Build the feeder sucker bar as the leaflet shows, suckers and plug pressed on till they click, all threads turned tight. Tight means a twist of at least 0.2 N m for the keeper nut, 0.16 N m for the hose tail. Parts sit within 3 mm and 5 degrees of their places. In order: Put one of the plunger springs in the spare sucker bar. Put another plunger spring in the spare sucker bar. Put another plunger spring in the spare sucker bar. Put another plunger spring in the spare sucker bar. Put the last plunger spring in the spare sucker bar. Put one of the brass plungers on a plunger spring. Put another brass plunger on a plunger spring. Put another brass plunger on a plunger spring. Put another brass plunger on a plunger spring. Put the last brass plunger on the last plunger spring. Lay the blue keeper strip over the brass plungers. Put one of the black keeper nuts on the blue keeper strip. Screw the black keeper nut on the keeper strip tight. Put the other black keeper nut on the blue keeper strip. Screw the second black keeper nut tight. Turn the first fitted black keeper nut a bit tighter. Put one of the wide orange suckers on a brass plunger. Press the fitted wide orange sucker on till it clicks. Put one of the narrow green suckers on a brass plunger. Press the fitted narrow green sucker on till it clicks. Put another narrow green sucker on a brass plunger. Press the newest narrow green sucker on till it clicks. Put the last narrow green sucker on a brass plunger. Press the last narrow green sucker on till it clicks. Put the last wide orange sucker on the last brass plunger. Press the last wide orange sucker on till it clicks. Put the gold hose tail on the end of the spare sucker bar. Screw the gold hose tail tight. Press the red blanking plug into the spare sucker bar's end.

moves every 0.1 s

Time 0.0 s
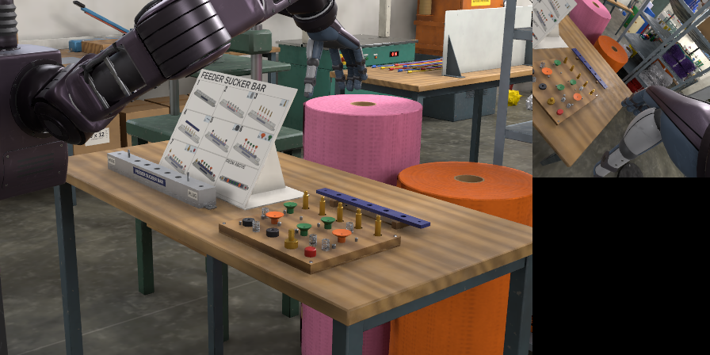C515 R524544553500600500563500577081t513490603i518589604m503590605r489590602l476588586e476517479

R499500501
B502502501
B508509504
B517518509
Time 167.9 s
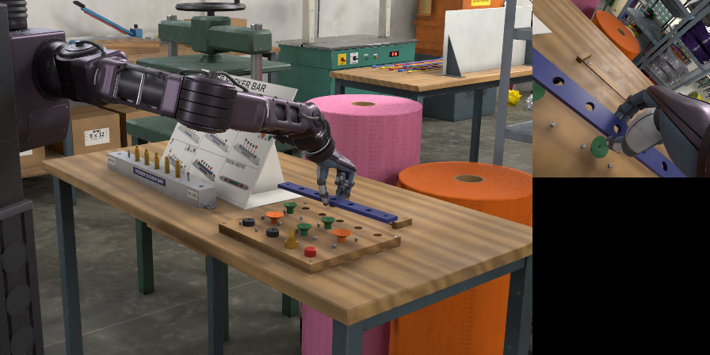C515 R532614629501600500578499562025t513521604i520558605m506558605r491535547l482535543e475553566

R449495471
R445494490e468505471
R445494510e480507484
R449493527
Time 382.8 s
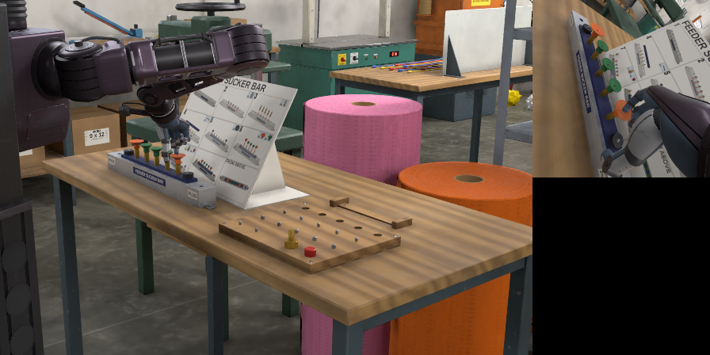C515 R444608694509600499519500598042t513502599i513577599m505536563r492534556l482533550e489539636

R499512500e500504503
R500514499
R501514500i501500502
R501514500
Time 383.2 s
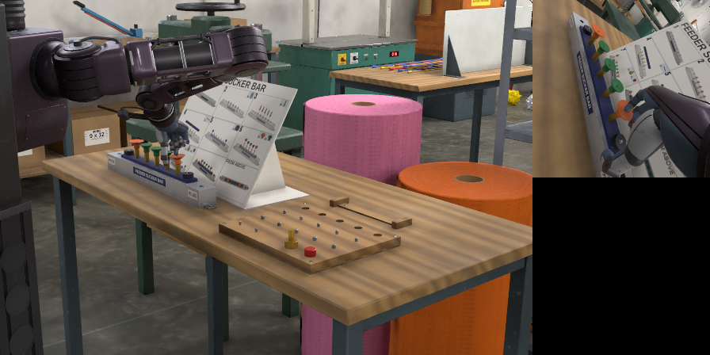C515 R444609694510600502519496598042t513502599i511577597m505536563r492534556l482533550e489540636

Ri502499504
hold
R502513500
Ri503499504
R502512500
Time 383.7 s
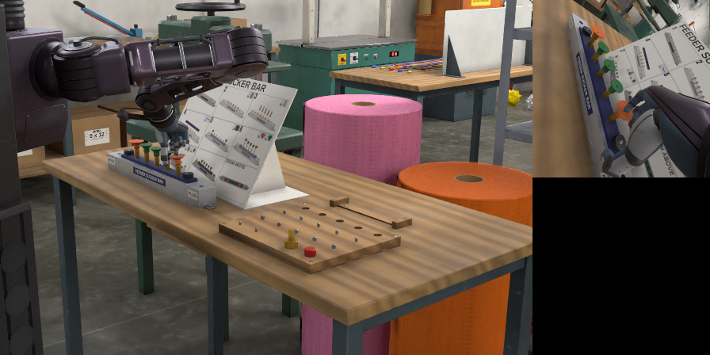C515 R444609694510599503518495598042t513502599i511577598m505536563r492534556l482533550e489541636

R502506500i504500505
R501498500
R501491500
R500487501
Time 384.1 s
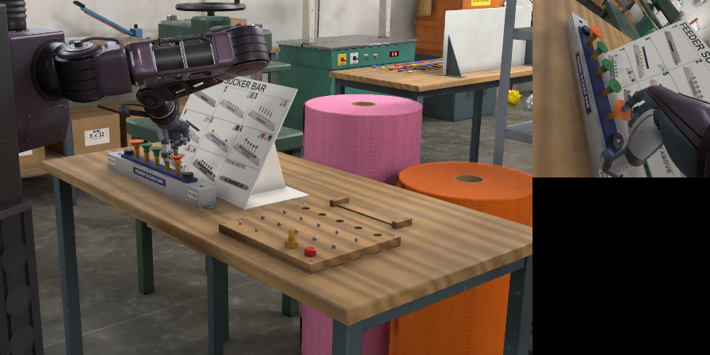C515 R444607694509600500519498598042t513502599i515577603m505536563r492534556l482533550e489539635

R499489501i499499499
R498494500i498500497
Ri498500497
hold
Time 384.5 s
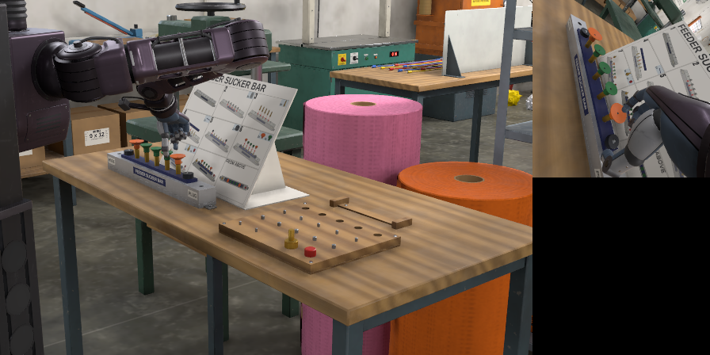C515 R444604694509600498519500598041t513502599i513576600m505536563r492534556l482533550e489537635

hold
R499500500t500499500i500501500
Rt500497502i501504503m500501509
Rt501492505i504509505m499511528
Rt501490504i505510504m499537540
